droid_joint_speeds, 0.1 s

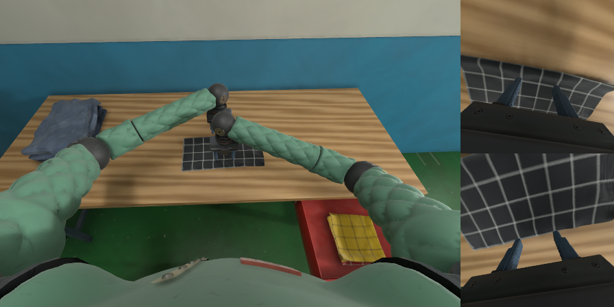R joints 43 25 -68 107 49 -99 67, 625 25 867, 0 1 -100, 6 -100 -1, 63. L joints 52 26 -68 89 58 -93 57, 779 49 866, -6 0 -100, 2 -100 0, 62. Torso joints 836. Base. Head 0 54. Camera 138 1 1584, 58 0 -82, 0 -100 0

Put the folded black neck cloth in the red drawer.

[0.03, -0.09, -0.03, -0.09, -0.03, -0.06, 0.05, 0.43, -0.01, -0.02, -0.01, 0.00, -0.02, 0.00, 0.13, 0.43, -0.005, 0.000, 0.000, 0.00, 0.00, 0.00]
